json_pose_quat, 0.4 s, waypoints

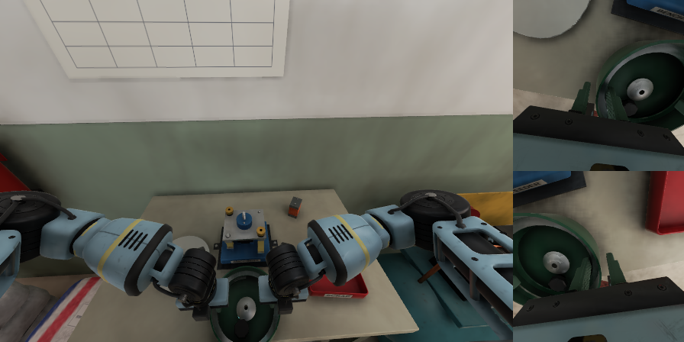R 276 -74 51, 1 -1 -100, 1 -100 1, 30. L 272 111 53, 0 0 -100, 1 -100 0, 30. Base. Camera 119 -4 623, 80 -4 -60, -4 -100 0
{"right": {"position": [0.276, -0.074, 0.051], "rotation": [0.006, 1.000, 0.006, 0.007], "gripper": 0.030}, "left": {"position": [0.272, 0.111, 0.053], "rotation": [0.002, 1.000, 0.007, 0.001], "gripper": 0.030}, "base": [0.000, 0.000, 0.000]}

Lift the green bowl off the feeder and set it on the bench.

{"right": {"position": [0.278, -0.074, 0.065], "rotation": [0.006, 1.000, 0.004, 0.001]}, "left": {"position": [0.272, 0.112, 0.064], "rotation": [-0.001, 1.000, 0.009, 0.004]}}
